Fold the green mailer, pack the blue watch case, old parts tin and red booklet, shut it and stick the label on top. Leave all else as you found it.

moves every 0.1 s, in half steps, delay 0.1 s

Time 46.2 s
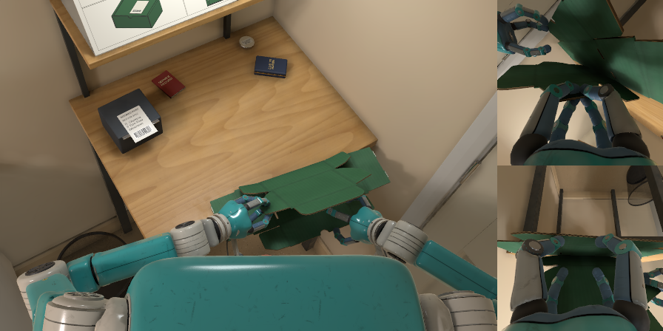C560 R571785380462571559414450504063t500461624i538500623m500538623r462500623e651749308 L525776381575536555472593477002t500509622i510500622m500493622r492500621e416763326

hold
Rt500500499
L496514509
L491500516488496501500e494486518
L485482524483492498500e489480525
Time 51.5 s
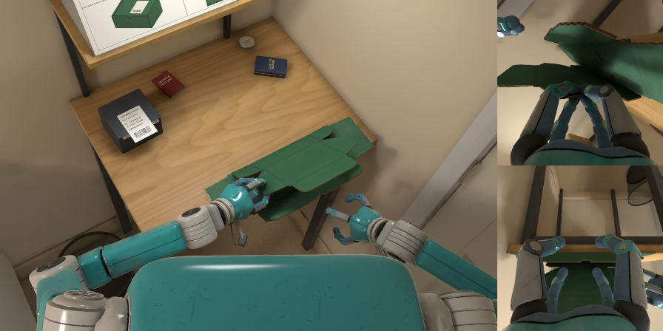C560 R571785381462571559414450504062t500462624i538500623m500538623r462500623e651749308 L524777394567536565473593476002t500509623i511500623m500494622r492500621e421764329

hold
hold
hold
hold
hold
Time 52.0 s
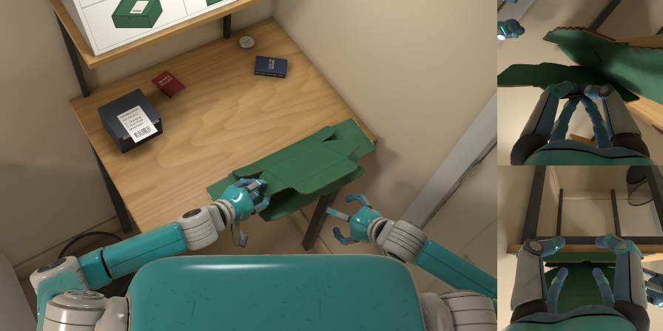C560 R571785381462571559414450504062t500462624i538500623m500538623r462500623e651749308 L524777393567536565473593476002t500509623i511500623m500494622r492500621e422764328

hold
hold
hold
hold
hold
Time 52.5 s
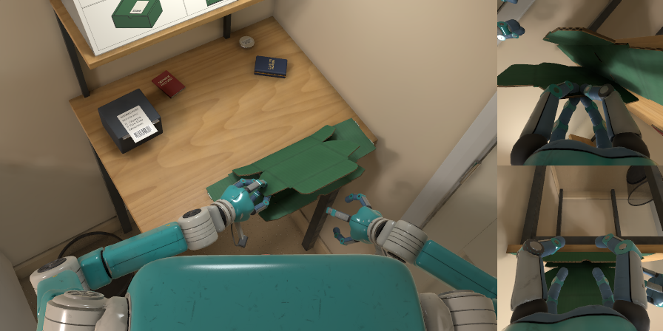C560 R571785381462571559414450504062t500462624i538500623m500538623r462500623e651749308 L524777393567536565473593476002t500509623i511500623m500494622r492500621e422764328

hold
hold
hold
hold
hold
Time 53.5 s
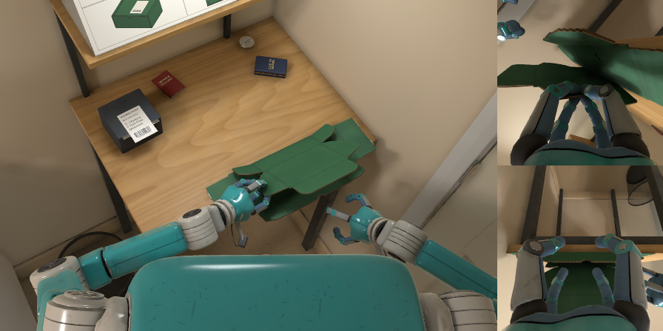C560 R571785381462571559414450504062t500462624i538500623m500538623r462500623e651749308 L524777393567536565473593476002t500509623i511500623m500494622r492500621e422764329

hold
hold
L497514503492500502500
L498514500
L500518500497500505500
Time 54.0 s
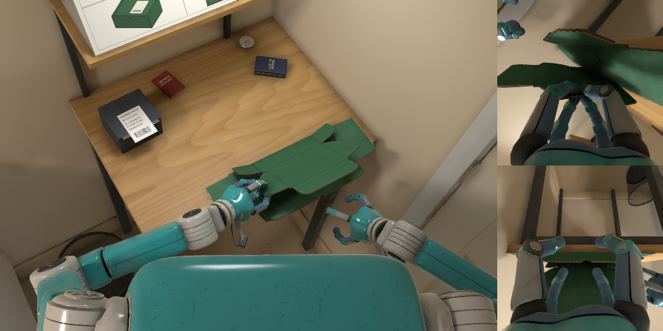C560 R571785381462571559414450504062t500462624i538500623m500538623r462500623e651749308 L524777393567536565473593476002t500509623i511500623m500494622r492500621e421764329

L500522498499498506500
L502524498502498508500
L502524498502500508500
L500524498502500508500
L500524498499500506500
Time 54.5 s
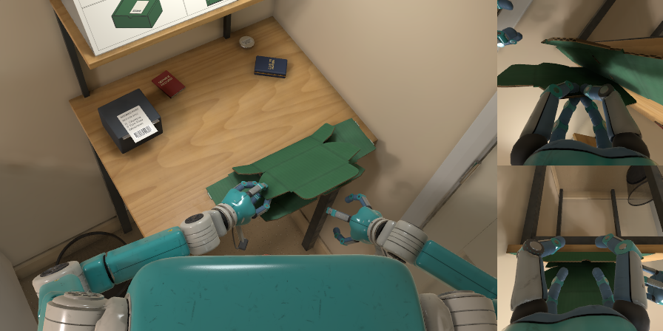C560 R571785381462571559414450504062t500462624i538500623m500538623r462500623e651749308 L524779392565534567469593483002t500509623i511500623m500494622r492500621e423766326

L500522498e501498504
Le498494509
hold
hold
hold
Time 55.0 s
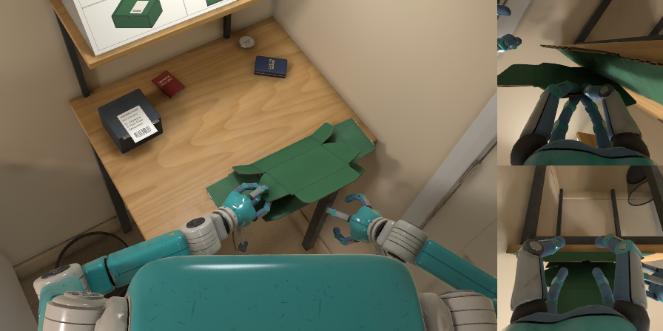C560 R571785381462571559414450504062t500462624i538500623m500538623r462500623e651749308 L524780392565533568468593485002t500510623i511500623m500494622r492500621e423766326

hold
hold
hold
hold
hold
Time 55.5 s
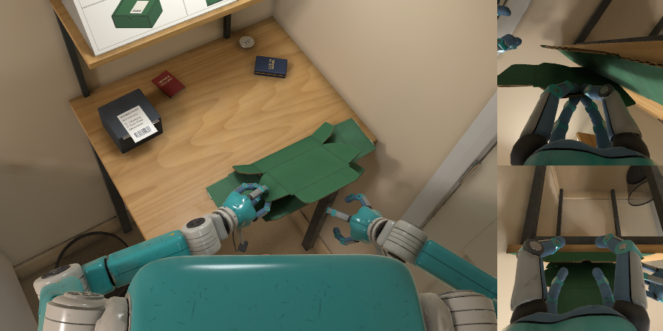C560 R571785381462571559414450504062t500462624i538500623m500538623r462500623e651749308 L525780392565533568468593485002t500510623i511500623m500494622r492500621e423766326

hold
hold
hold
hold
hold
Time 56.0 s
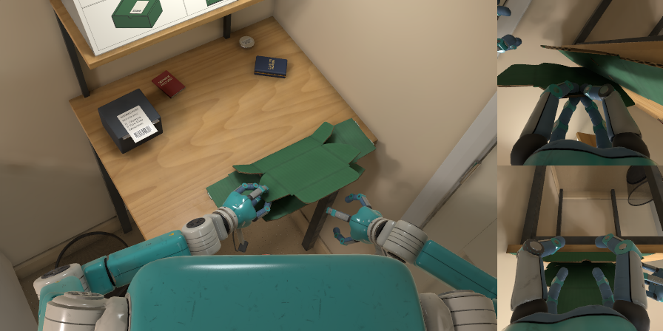C560 R571785381462571559414450504062t500462624i538500623m500538623r462500623e651749308 L525780392565533568468593485002t500510623i511500623m500494622r492500621e423766326

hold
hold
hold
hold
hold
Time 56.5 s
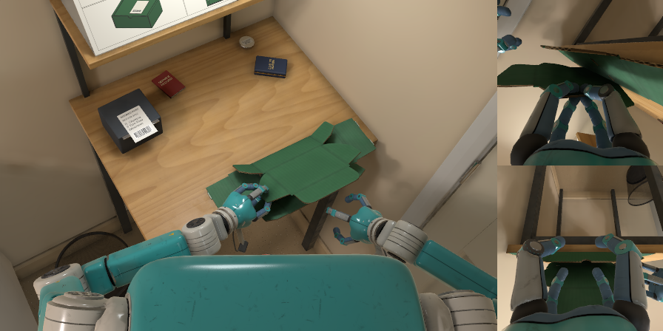C560 R571785381462571559414450504062t500462624i538500623m500538623r462500623e651749308 L525780392565534568468593485002t500510623i511500623m500494622r492500621e423766326

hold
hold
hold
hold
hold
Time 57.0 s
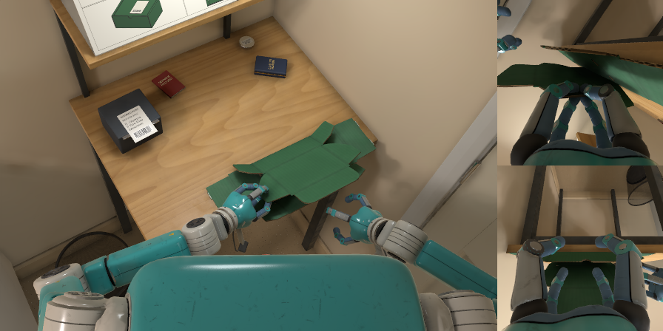C560 R571785381462571559414450504062t500462624i538500623m500538623r462500623e651749308 L525780392565534568468593485002t500510623i511500623m500494622r492500621e423766326

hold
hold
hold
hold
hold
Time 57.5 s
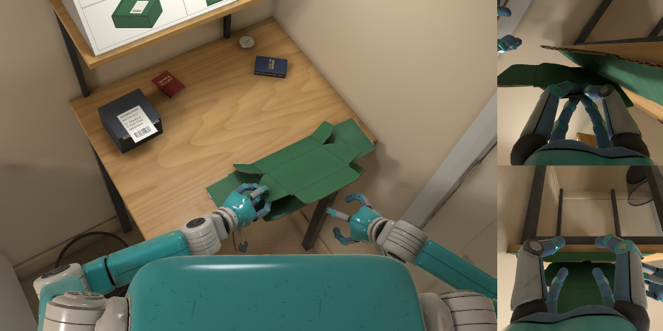C560 R571785381462571559414450504062t500462624i538500623m500538623r462500623e651749308 L525780392565534568468593485002t500510623i511500623m500494622r492500621e423766326

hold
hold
L497514503492498502500
hold
hold
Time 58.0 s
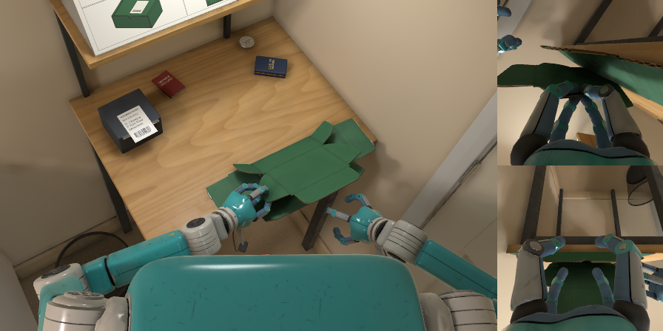C560 R571785381462571559414450504062t500462624i538500623m500538623r462500623e651749308 L525780392565534568468593485002t500510623i511500623m500494622r492500621e423766326

hold
hold
hold
hold
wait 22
L492494510488500501500
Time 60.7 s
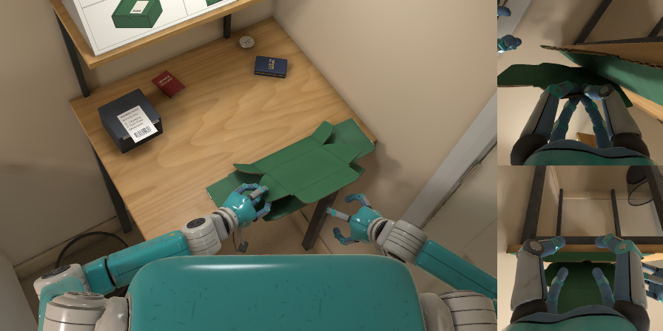C560 R571785381462571559414450504062t500462624i538500623m500538623r462500623e651749308 L525780392565534568468593485002t500510623i511500623m500494622r492500621e423766326

L488474519481502498500
L487468523478498493500
L485468526477492487500
L485470524475488481500i474500480m500528477r527500479
L485474524477484479500
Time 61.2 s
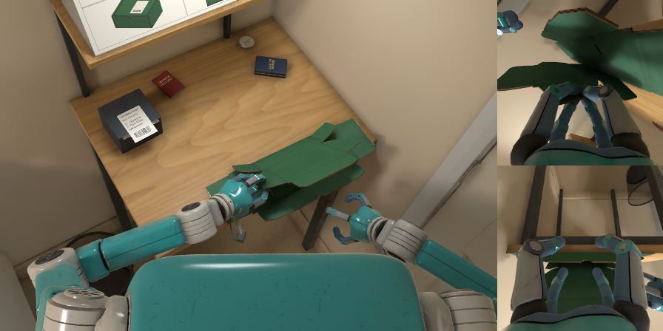C560 R571785381462571559414450504062t500462624i538500623m500538623r462500623e651749308 L521772397566538565477592468001t500508622i509500622m500494622r492500622e420761333

L486476520477482479500
L489478513477480481500
L496482501481476482500
L501486487486472483500
L504488481488470484500e551540454
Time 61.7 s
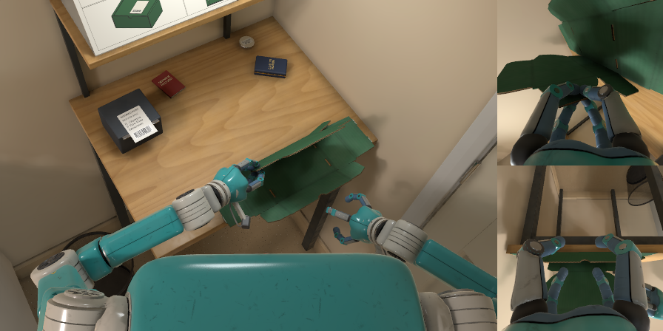C560 R571786381462571559414450504062t500462624i538500623m500538623r462500623e651749308 L519768400561539569500587451001t500508622i509500622m500494622r493500621e426766327

L504488481489468486500e553536455
L501488485488470484500
L494488491487472480500t500482488i475499481m499528476r527499478
L484488502485476479500
L478490511487482478500
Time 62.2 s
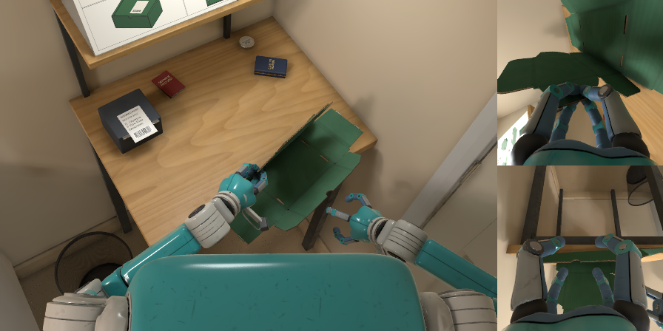C560 R571786381462571559414450504062t500462624i538500623m500538623r462500623e651749308 L519765396547539579527579445001t500508622i509500622m500494622r493500621e438774317

L484494510493490485500
Li475499482m499529476r527499478
L500496500500500498500t500483488i475499482m499529476r527499478
Li475499482m499529476r527499478
Li475498482m499529476r527499478
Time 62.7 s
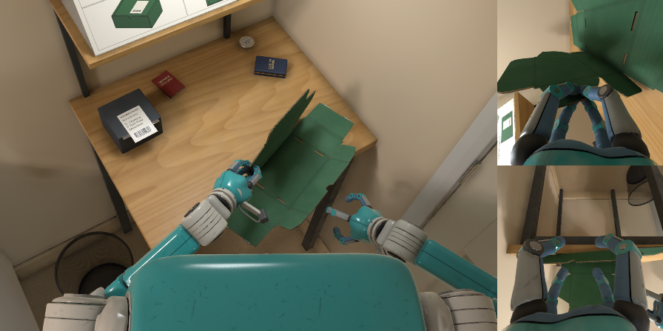C560 R571786381462571559414450504062t500462624i538500623m500538623r462500623e651749308 L516764398546539580538573443001t500508622i509500622m500494622r493500621e439774315

Re497506497 Li475498482m499529476r527498478
Re483524479 Li476498482m499529475r527498477
Re467544462 Li476498482m499529475r527498477
Re455552455 Li476498482m499529475r527498477
Re449554454 Li476498482m499529475r527498477
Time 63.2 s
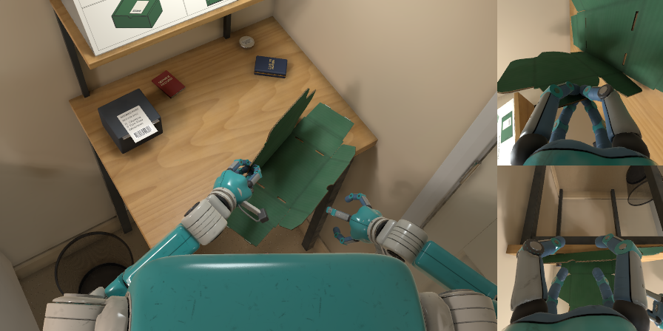C560 R571785381461571559414450504062t500462624i538500623m500538623r462500623e645757301 L516764398546539580538573443001t500508622i509500622m500494622r493500621e439774315

R500498500e443550456 Li476498482m499529475r527498477
Re437548459 Li476498482m499529475r527498477
Re430546461 Li476498482m499529475r527498477
Re424544464 Li476498483m499529475r527498477
Re419540467 Li476498483m498529475r527498477
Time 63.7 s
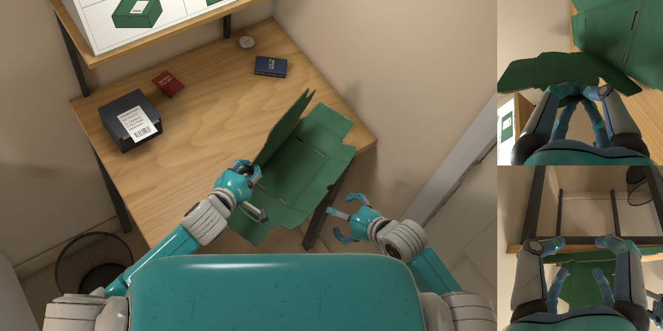C560 R571786381462571559414450504062t500462624i538500623m500538623r462500623e628769291 L516764398546539580538573443001t500508622i509500622m500494622r493500621e439774315

Re426532474 Li476497483m498529475r527498477
Li476497483m498529475r527498477
Li476497483m498529475r527498477
Lt499483489i476497483m498529475r527497477
Lt499483489i476497483m498530474r528497476
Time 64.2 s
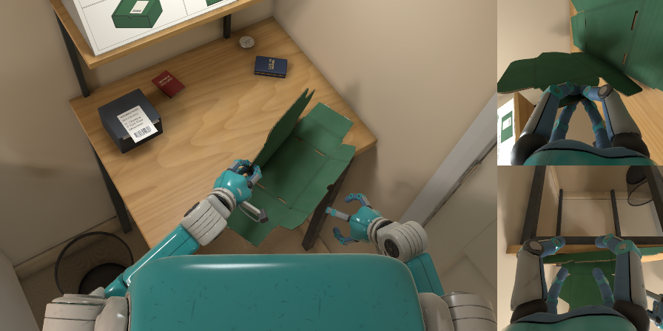C560 R571786381462571559414450504062t500462624i538500623m500538623r462500623e618773287 L516764398546539580538573443001t500508622i509500622m500494622r493500621e439774315

Lt499483489i476497483m498530474r528497476
R504494516500492500500 Lt499483489i477497483m498530474r528497476
R512490551500480498500e527492566 Li477497483m498530474r528497476
R520484580498472498500e539482600 Lt499483489i477497484m498530474r528497476
R522482589498470498500e541474610 Lt499483489i477497484m498530474r528497476
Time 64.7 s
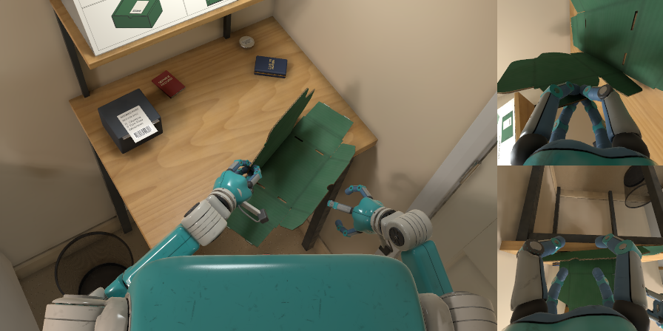C560 R573784390455572553413451494062t500462624i538500623m500538623r462500623e623771300 L516764398546539580538573443001t500508622i509500622m500494622r493500621e439774315

R524482587498470498500e537466607 Lt499483489i477497484m498530474r528497476
R523480585498470498500e525462603 Lt499484489i477497484m498530474r528497476
R518482570498474498500e515466583 Lt499484489i477497484m498530474r528497476
R510488537 Lt499484489i477497484m498530474r528497476
Lt499484489i477497484m498530473r528497475
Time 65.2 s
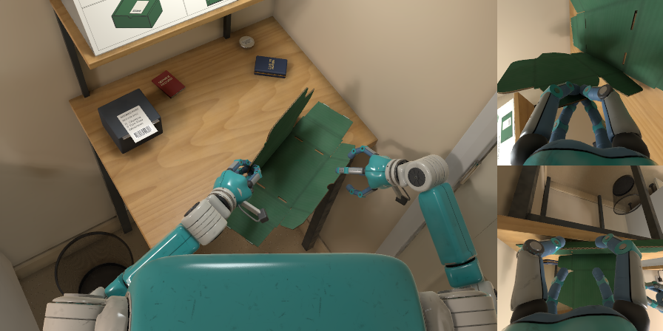C560 R578781409445574540416451475062t500462624i538500623m500538623r462500623e630763322 L516764399546539580538573443001t500508622i509500622m500494622r493500621e439774315

Lt499484489i477496484m498530473r528497475
Lt499484489i478496484m498530473r528497475
Lt499484489i478496484m498530473r528497475
Lt499484489i478496484m498530473r528497475
R497498497 Lt499484489i478496485m498530473r528497475
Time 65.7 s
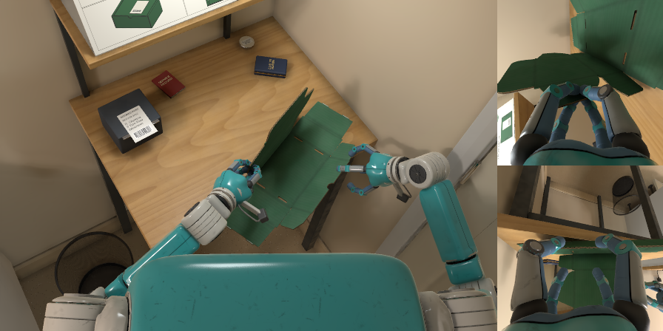C560 R578780409446574540416451475062t500462624i538500623m500538623r462500623e630763322 L516764398546539580538573443001t500508622i509500622m500494622r493500621e439774315

Lt499484489i478496485m498530473r528497475
R499498496 Lt499484489i478496485m498530473r528497475
Lt499484490i478496485m498530473r528497475
Lt499484490i478496485m498530473r528497475
R500498500 Lt499484490i478496486m498530473r528497475
R494506508502498500500 Lt499484490i478496486m498530473r528497475
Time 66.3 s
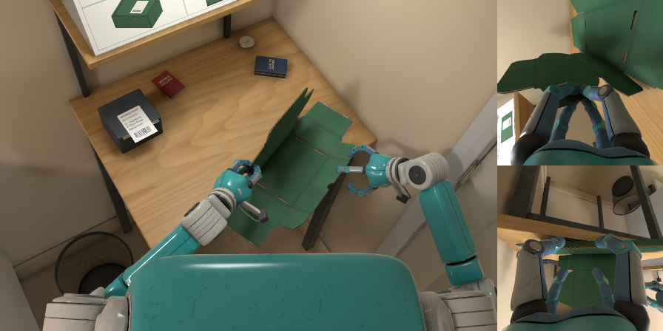C560 R577780409446574540416451475062t500462624i538500623m500538623r462500623e629763322 L516764398546539580538573443001t500508622i509500622m500494622r493500621e439774315

R487514515502496500500 Lt499484489i479496485m498530472r528497474
R486518520500496500500 Lt499484489i479496485m498530472r528497474
R486518522500496500500 Lt499484489i479496485m498531472r528497474
R486518520502496500500 Lt499485490i479496486m498531472r528497475
R486516518502496500500 Lt499485490i479496486m498531472r528497475
